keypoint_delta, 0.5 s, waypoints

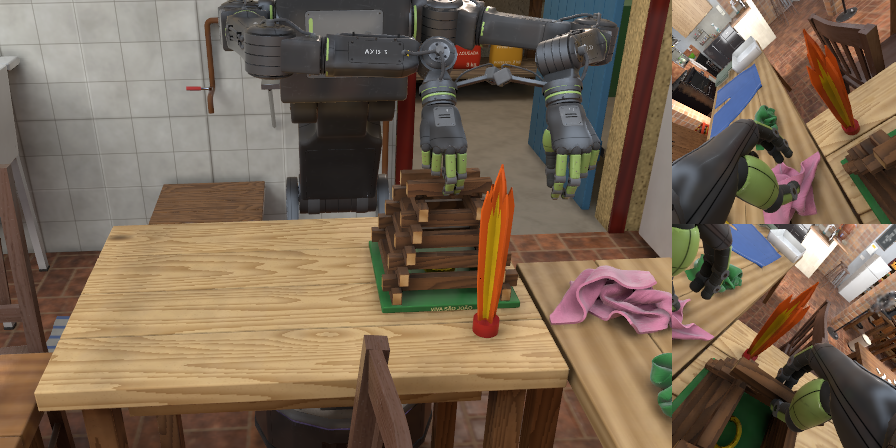R 194 521 1149, 1 100 0, 5 0 -100, 13, tips 15 32 124, 24 60 125, 7 60 125, -10 42 56, -22 42 51. L 372 512 1119, 0 100 1, -7 -1 100, 30, tips 15 -24 124, 24 -69 125, 6 -70 125, -10 -40 66, -22 -40 59. Base. Camera 733, 0 46 89, 100 1 0

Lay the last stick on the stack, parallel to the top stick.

R503513498497500490496500516t501516495i499492497m499492497r499500501l500500500 L500500500500500495500500504t500499500i500500500m500500500r500500499l501500500 B500500500
